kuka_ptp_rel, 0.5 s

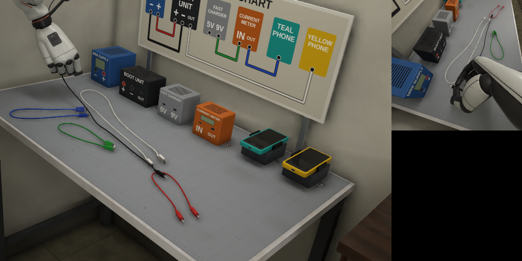R joints -62 38 81 -52 70 144, 500 563 82, 33 48 -81, 30 -87 -39, 0, tips 24 54 155, 26 79 157, 9 64 89, -14 61 79, -31 60 72. Torso joints 460. Base. Camera 128 -1012 674, 45 78 -44, 89 -44 14

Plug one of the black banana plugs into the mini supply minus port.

PTP_REL {A1 -0.20, A2 5.48, A3 -5.07, A4 0.80, A5 -1.58, A6 -0.30}
